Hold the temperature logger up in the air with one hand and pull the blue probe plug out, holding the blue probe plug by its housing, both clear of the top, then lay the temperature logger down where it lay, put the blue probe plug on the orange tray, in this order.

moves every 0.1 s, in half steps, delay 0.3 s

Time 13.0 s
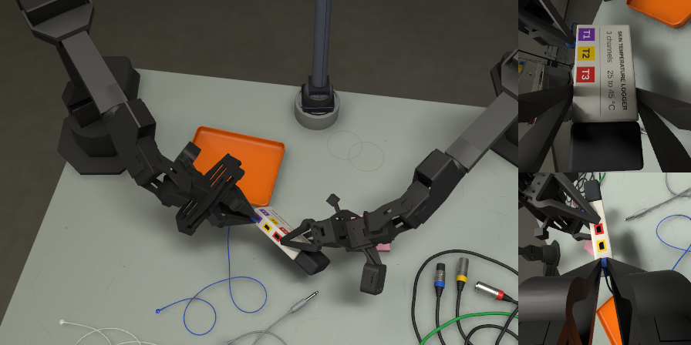C558 R492725363571570499439561450006 L507731354413550502546579542065

hold
R496450491492500495500
hold
hold
hold
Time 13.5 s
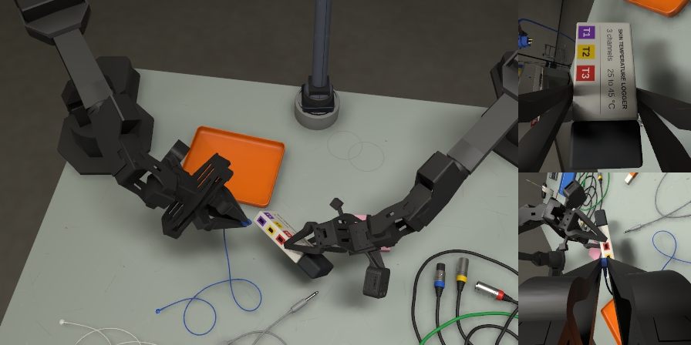C558 R489714356572570496438561452006 L509733353415552501549579537065

hold
R498472518491494501500 L496486505507498500500
R493480540487486506500 L495488510517494496500
R488488570480472513500 L494498520533488488500
R484498596474462522500 L492504529543482482500
R479506611465452527500 L493512533550478477500
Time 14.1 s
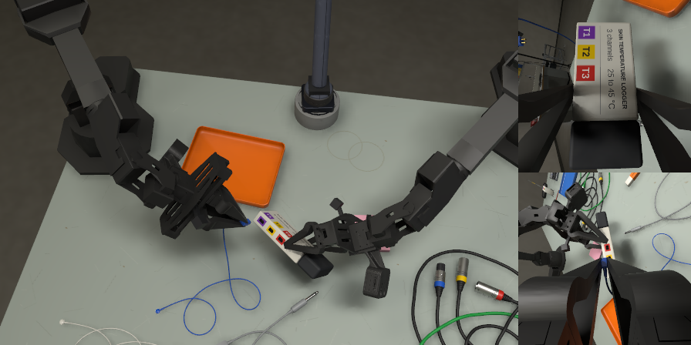C558 R488714356571570496437561451006 L509734353415552501549579537065

R477512620462448529500 L496516534552474473500
R476514625457444530500 L496518534551470472500
R474516626455442527500 L497520533549466468500
R476518625454440525500 L496520531545462466500
R477520622454438520500 L496520531542458466500
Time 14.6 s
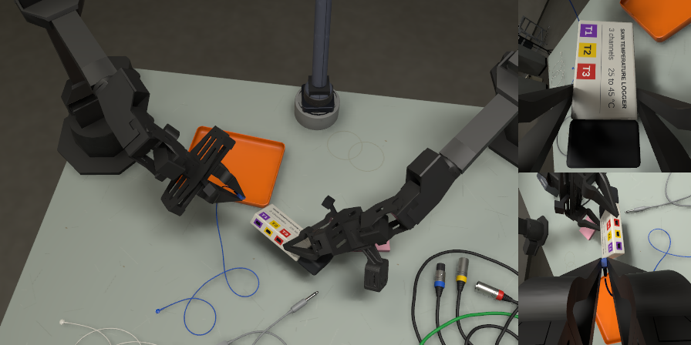C558 R485718372559581501444542429006 L509739358423563508551555566064

R478524621453438519500 L496520531538456466500
R480528620453440516500 L495526529534454468500
R481536615454442510500 L497540525524462475500
R485546602459446507500 L498554518515474483500
R488568577471458507500 L496552512506486491500
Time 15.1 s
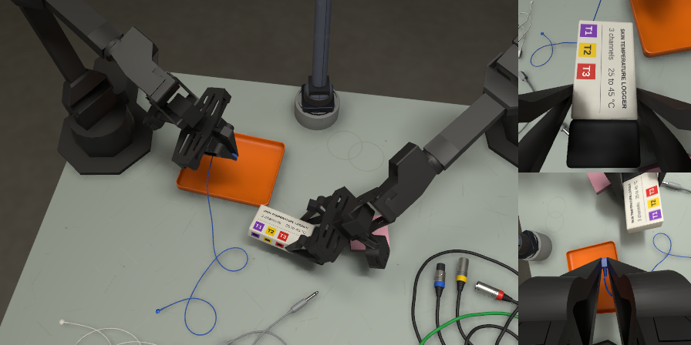C558 R480726395541591498473510404006 L510748365438577513537515592064

R489586550481472508500 L496544505
R493582526490484507500 L495530503501496502500
R496568512496492505500 L494518502
R499544506
hold
